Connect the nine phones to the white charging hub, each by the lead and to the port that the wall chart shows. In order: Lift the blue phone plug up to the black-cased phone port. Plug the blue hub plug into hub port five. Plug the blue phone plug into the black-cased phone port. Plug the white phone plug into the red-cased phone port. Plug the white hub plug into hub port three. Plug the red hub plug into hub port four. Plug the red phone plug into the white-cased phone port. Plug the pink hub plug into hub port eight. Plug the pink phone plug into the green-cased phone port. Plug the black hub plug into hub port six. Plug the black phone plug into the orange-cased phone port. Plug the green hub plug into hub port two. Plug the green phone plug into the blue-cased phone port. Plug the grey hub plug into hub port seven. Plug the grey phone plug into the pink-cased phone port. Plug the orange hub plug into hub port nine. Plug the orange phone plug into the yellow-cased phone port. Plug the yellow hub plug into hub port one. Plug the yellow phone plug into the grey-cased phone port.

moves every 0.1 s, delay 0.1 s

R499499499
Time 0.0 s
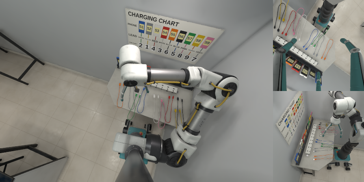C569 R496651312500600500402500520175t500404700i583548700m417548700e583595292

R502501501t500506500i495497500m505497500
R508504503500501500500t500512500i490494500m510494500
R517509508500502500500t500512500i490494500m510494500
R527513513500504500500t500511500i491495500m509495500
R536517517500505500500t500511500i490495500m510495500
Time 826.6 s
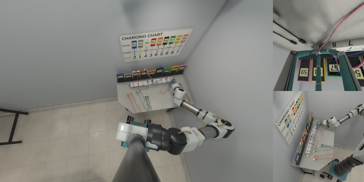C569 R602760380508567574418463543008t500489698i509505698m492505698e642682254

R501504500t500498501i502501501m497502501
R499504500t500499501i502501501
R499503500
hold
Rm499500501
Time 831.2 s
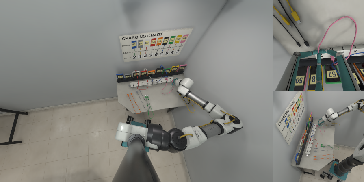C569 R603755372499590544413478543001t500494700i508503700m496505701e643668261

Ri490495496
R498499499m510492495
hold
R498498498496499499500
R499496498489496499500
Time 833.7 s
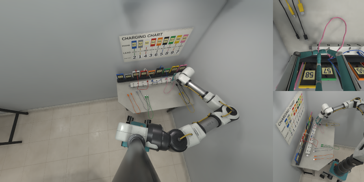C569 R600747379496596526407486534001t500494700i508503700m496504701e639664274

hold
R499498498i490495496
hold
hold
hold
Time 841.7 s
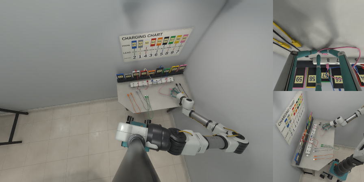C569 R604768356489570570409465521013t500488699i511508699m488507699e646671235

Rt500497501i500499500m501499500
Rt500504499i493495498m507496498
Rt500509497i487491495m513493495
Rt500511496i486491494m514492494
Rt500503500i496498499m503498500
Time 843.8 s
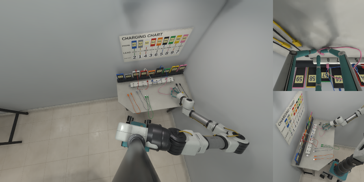C569 R604768356489571570409465521019t500485699i513508700m486508700e646671235

R499483502487492497500t500500501
R498482502485490496500t500501500
R497482501484489496500
R495483502483487494500
R493485504482485493500
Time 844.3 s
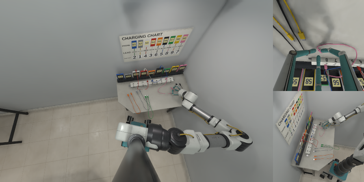C569 R605762357485582555405473516020t500483700i514508700m486508700e646666239

R492487507482484492500
R492489508483484492500e496494542
R493491508485485493500
R494492506487487494500
R495494504491491496500
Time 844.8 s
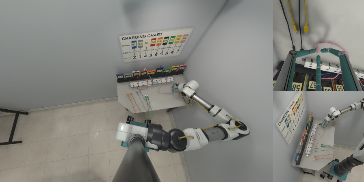C569 R602758357485594529401485499020t500483699i514508700m486508700e645664254

R497496502495495498500
hold
R499498499
hold
hold
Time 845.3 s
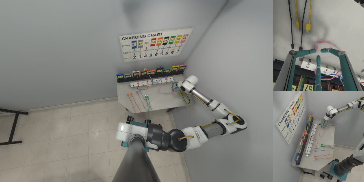C569 R602757358486597520401488492020t500483699i514508700m486508700e644663261

R499498502499499499500
R499498505498498498500t500501500i498499500m501499500
R499498511497496497500t500503499i495497498m504498498
R499498514496495496500t500501500i499500500m501500500
R498498515496495496500t500504499i495497498m505497499
R498498513496495497500t500511496i487493495m513492495
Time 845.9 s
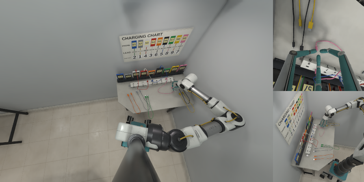C569 R602757361488598517401490488014t500485699i511506699m488507698e643663266

R498498508497497498500t500500501i502501501m499500501
Rt500496502
hold
hold
hold
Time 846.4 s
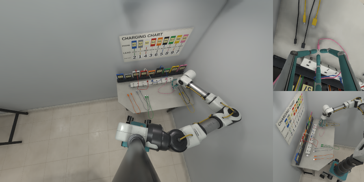C569 R602757364490599512402492484014t500487699i512507700m488506700e641663271

R502503495506500504500t500501500i499499500m501500500
R505507491513501509500
R510511485519502514500
R511512482523503517500i499500500
R512514482525503519500
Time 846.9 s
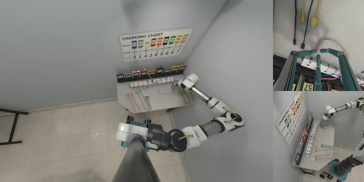C569 R603759362480594527403484484013t500487699i511506700m489506700e645664256

R511516482526503520500
R510516484525503518500
R509515486522503516500
R505514492516502511500
R502513497
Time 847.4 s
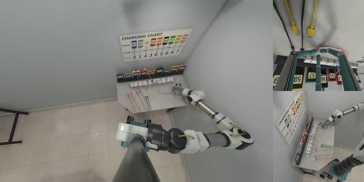C569 R606764358460573555408466479012t500487699i511506700m489506700e646664239

R497510501
R496507501
hold
hold
R496502500i503499501
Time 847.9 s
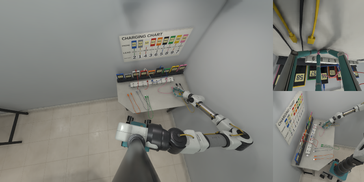C569 R607768358457567561410463477011t500488699i508507699m489506700e646666240

Ri504499501
Rt500498501
Ri505498501
Rt500497501
Rt500499501i503497501m502499500
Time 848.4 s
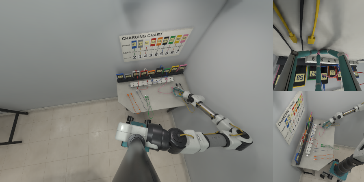C569 R607768359457567561410463477011t500489699i508507699m489506700e647666240

Rt500504501i499496501m505497500
Ri498496501
Rt500505500i497496500m505497500
Rt500506500i497496500m505497500
R496500499m505497500
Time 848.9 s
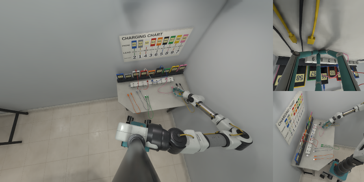C569 R607768359457567561410463477002t500493700i505506699m494504700e647666240

R496499499t500506499i497495500m506496499
R496497499498500499500t500507499i496495500m507496499
R496495500496500497500i495494499m507496498
R494492501494500496500i494494499
R494489502492500494500t500509496i492493496m511493495
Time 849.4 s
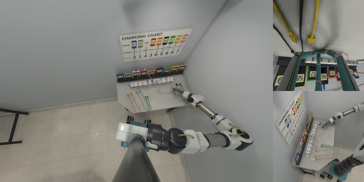C569 R607768358458568560410463478000t500496702i505505701m495503702e646666240

R494484503489500492500t500514494i486490493m517490492
R494481504486500490500t500518492i481487490m522487489
R494478506484500488500
R494478505483501487500t500517493
R495480505484501488500t500500499i499497499m503498498
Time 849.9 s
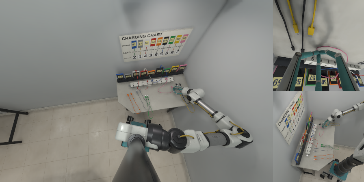C569 R606763359467582547406471483000t500497700i503505701m495503702e646664243

R496482504486500490500
R497488503490500493500
Rt500509497i490493495m511494495
R499497499t500506498i494495497m507496497
Ri494495497m507496497
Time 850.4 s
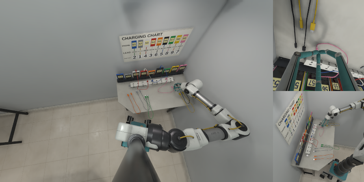C569 R605758359479593531402481488000t500495700i504504701m495503701e646664252

hold
hold
hold
hold
hold
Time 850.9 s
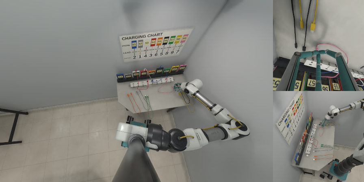C569 R606757359479593531402482488000t500495700i504504700m494503701e646664252

Rt500505498m507497497
hold
hold
Ri493495497m508496497
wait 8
Ri494495497m507497497
hold
Rt500505498
Ri493495497m508497497
Rm508496497
R498499500t500505498
R496498503498499498500t500501499i497498498m504499498
R493498507495498496500t500493499i505502499m496503499
R488496514490496493500t500488499i510505499m491506499
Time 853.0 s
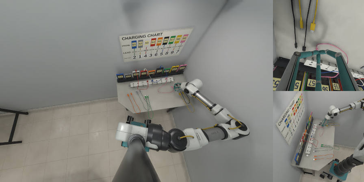C569 R605757360479593530402482488000t500495700i504504700m494503701e645664253

R485496518487495491500t500490500
R485496518488495491500
R488497514490496492500
R493497507
hold
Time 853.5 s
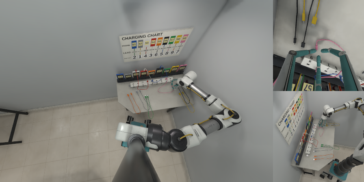C569 R601757365488598514402490484021t500483699i514509699m486509700e641665270

Ri500499500
Rt500501500m501499500
hold
R499500499
R500507500
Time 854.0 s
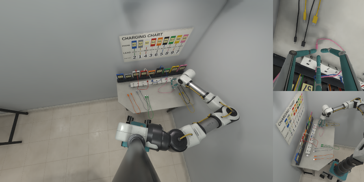C569 R601757366490599512402492484019t500484699i514508699m486508700e640665273

R502516502
R502524503
R503526503500501499500
R502521502
R500515500
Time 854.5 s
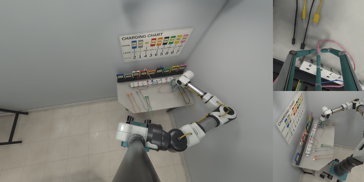C569 R602766367490599512402492484019t500484699i514508699m486508700e639668275

R499508500
R499505499
R499503499
hold
Rt500502501i498499501m503498500
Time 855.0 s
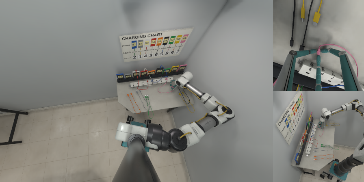C569 R602768367491599512401493484019t500485699i514508699m486508700e638670275

Rt500504501i497498501m505497500
Rt500505500i496498500
Rt500506500i495497500m505497500
Rt500506500i500499500m500500499
Rt500503498i496497498m506497497
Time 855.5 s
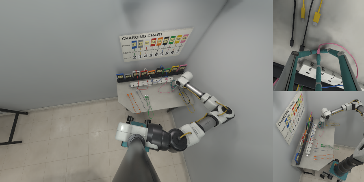C569 R603768368491599512401493485010t500490700i511507700m490506700e638670276

Rt500507497i490493496m511493495
Rt500508496i487491495m513492495
Ri488493496
Rm511494496
R499500498
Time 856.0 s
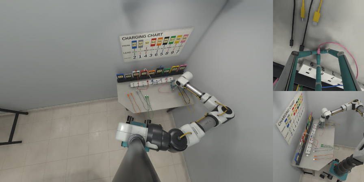C569 R602768368491599512401493484006t500491699i509506699m492505699e638670275

R499496498i490492495
R499491498
R499482499
R499475499t500505498i494494497m506497498
R499479499
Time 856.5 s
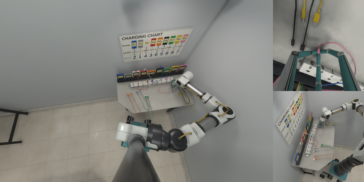C569 R602765367491599512401493484006t500491699i509506699m493504699e639669275

hold
hold
hold
R498492502501502501500
R496484505501506501500t500505499i494495498m505497498e501494499
R494472512503511502500t500504499m504497499e500490503
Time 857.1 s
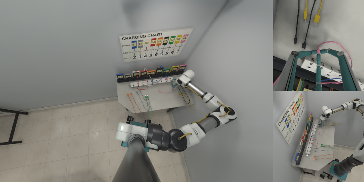C569 R602760368490599513401492486006t500491698i509506699m493505699e639667274

R492463517503516502500i495496498
R490457525503519502500
R489456530502521501500
R487459535501521500500m504497498
R485463538500520500500t500504499
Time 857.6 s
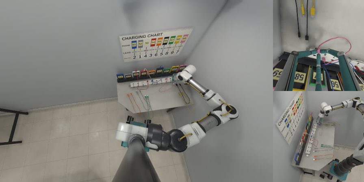C569 R600747376491598518401490507007t500490699i510506699m493505699e638663278

R480471540499518499500
R476480540498515499500e473492544
R473491535498511499500
R474497528498507499500
R479501518
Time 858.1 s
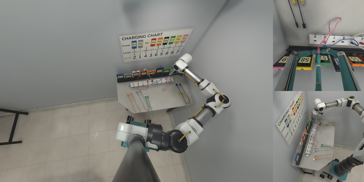C569 R592736393497598518406491532007t500490699i510506699m493504699e628659294

R485502510
Rm503497499
R496500500i495497498m505497498
hold
hold
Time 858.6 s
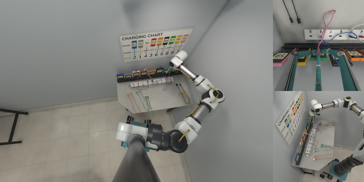C569 R587737398498599517407492535007t500490699i510506699m493504699e624660300

hold
R498499505m504497498
R497499510
R496499514500500501500
R496499513
